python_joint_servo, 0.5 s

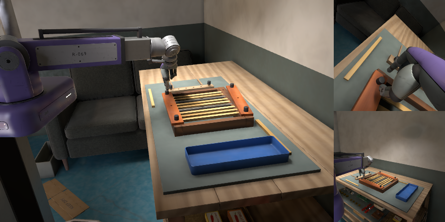R joints -37 84 84 36 -72 -77, 457 440 106, 0 0 -100, -27 96 0, 17, tips 15 23 122, 15 72 123, 6 36 87, -8 31 78, -18 33 70. Torso joints 686. Base. Camera 663 -749 521, -16 90 -41, 99 14 -7
arm.servo_j([-0.638, 1.466, 0.084, 0.633, -1.265, -1.340])
arm.gripper.move(0.017)
arm.move_thumb(0.015, 0.023, 0.122)
arm.move_index(0.015, 0.072, 0.123)
arm.move_middle(0.006, 0.036, 0.087)
arm.move_ring(-0.008, 0.031, 0.078)
arm.move_little(-0.018, 0.033, 0.070)
torso.move(0.686)
base.move(0.000, 0.000, 0.000)

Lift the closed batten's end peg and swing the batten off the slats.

arm.servo_j([-0.637, 1.426, 0.087, 0.641, -1.233, -1.367])
arm.gripper.move(0.007)
arm.move_thumb(0.015, 0.029, 0.122)
arm.move_index(0.015, 0.065, 0.123)
arm.move_ring(-0.008, 0.031, 0.077)
